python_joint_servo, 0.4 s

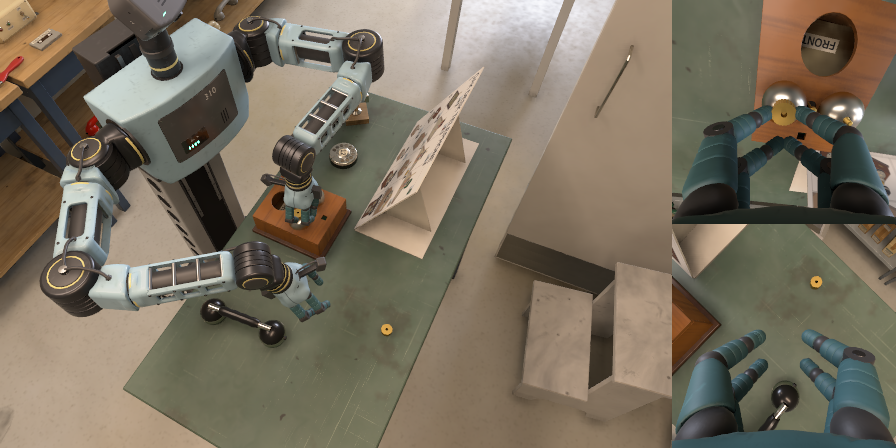R joints 94 49 -93 98 -85 65 -97, 546 -137 1004, 24 35 -91, 83 -56 0, 36, tips 19 -26 131, 19 26 131, -19 26 131, -19 -27 131. L joints 95 24 -95 111 -87 86 -163, 381 21 974, -1 0 -100, -36 93 0, 19, tips 19 17 131, 19 -18 131, -19 -6 127, -19 6 127. Torso joints 708. Base. Camera 877 -399 1953, -36 39 -85, 78 62 -5
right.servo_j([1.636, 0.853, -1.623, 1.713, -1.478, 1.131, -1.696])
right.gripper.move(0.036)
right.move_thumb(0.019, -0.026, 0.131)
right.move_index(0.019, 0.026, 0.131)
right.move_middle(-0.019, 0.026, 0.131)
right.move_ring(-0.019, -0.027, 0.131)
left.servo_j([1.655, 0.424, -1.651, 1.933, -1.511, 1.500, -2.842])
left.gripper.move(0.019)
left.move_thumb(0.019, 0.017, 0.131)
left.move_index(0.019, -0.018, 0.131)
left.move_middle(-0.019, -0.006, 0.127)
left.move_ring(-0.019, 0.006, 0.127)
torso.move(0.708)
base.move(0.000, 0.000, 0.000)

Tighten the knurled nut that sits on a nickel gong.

right.move_thumb(0.019, -0.027, 0.131)
right.move_middle(-0.019, 0.027, 0.131)
left.servo_j([1.662, 0.466, -1.657, 1.993, -1.512, 1.491, -2.123])
left.gripper.move(0.034)
left.move_thumb(0.019, 0.026, 0.131)
left.move_index(0.019, -0.026, 0.131)
left.move_middle(-0.019, -0.019, 0.130)
left.move_ring(-0.019, 0.019, 0.130)
